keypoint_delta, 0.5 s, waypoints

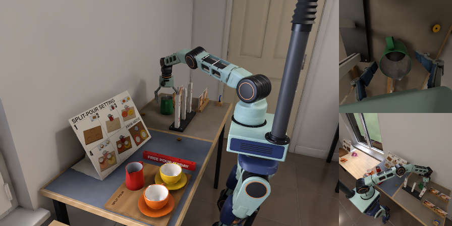R -13 651 1592, 1 100 8, -100 1 0, 122. Base. Camera 734, 0 42 91, 100 -1 0

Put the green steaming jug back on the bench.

R500394497501500498501502499 B500500500
